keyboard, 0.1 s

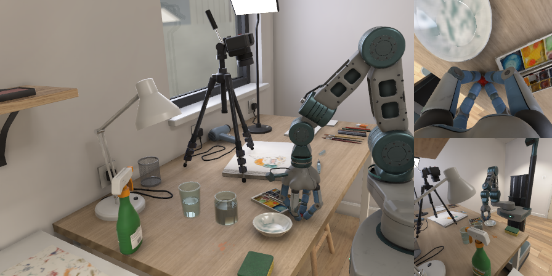R 248 561 946, 0 100 0, 56 0 83, 19, tips 0 -20 157, 18 0 157, 0 19 157, -19 0 157. Camera 578, -2 30 95, 100 7 0

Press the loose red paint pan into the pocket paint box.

> x2
